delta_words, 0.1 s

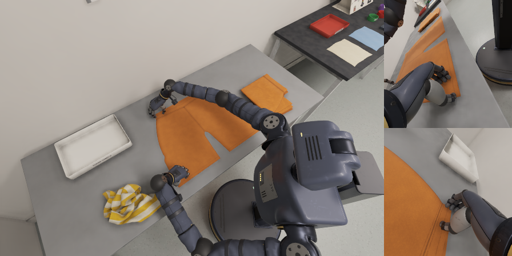R -209 1001 707, 0 100 0, -90 0 -44, 40, tips 15 19 125, 21 74 126, 4 74 125, -12 75 122, -27 77 109. L -54 1002 285, 0 100 1, -69 1 -72, 39, tips 15 -20 124, 21 -74 125, 4 -74 125, -12 -75 122, -27 -77 109. Base. Camera 1817, 0 86 52, 100 0 0

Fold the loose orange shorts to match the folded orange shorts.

R down 4 tipaway 0 close 1t500500501i500500500m499501501r500500500l500500500 L down 6 tipnear 1 open 3t500500500i501497501m499497501r500500500l500500500 B500500500
